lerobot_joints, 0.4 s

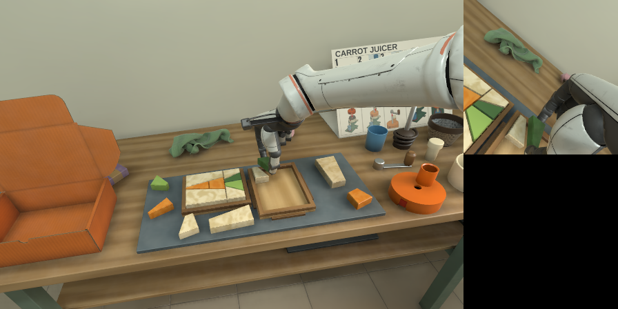R joints -28 1 114 -20 33 11, 562 271 83, 0 2 -100, 95 30 0, 27, tips 21 33 176, 22 99 178, 9 63 95, -14 59 85, -31 57 76. Torso joints 340. Base. Camera -57 293 571, 80 10 -59, 6 -99 -8
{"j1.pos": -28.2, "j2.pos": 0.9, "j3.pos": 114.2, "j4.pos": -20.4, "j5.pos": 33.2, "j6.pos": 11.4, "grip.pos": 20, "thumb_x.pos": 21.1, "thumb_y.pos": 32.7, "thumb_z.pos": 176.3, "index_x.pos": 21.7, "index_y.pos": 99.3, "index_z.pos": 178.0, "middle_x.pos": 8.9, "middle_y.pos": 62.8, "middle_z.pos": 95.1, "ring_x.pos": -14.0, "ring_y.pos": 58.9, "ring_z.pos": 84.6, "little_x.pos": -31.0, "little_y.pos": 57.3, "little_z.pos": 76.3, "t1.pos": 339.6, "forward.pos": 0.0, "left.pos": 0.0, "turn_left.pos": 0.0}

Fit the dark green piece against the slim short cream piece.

{"j1.pos": -28.6, "j2.pos": 1.3, "j3.pos": 114.1, "j4.pos": -23.6, "j5.pos": 33.5, "j6.pos": 14.4, "grip.pos": 9, "thumb_x.pos": 21.7, "thumb_y.pos": 37.8, "thumb_z.pos": 175.4, "index_x.pos": 22.3, "index_y.pos": 94.1, "index_z.pos": 177.0, "middle_x.pos": 8.9, "middle_y.pos": 62.9, "middle_z.pos": 95.3, "ring_x.pos": -14.1, "ring_y.pos": 59.0, "ring_z.pos": 84.8, "little_x.pos": -29.8, "little_y.pos": 58.0, "little_z.pos": 75.6, "t1.pos": 339.6, "forward.pos": -0.1, "left.pos": -0.1, "turn_left.pos": 0.0}
